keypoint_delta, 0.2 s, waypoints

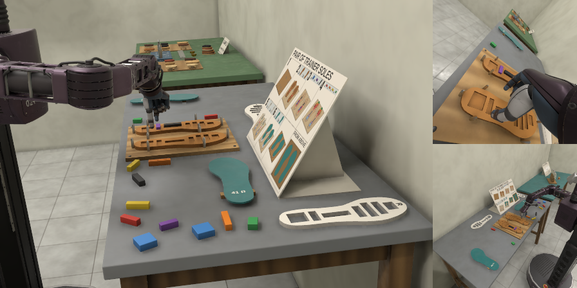R -199 413 1348, 1 100 1, 10 -1 99, 32, tips 13 9 105, 12 69 105, 5 37 62, -8 34 56, -18 32 50. Base. Camera 502, -2 34 94, 100 5 0

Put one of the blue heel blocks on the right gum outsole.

R505498439494499503503500492t500499500m500500500l500500500 B500500500
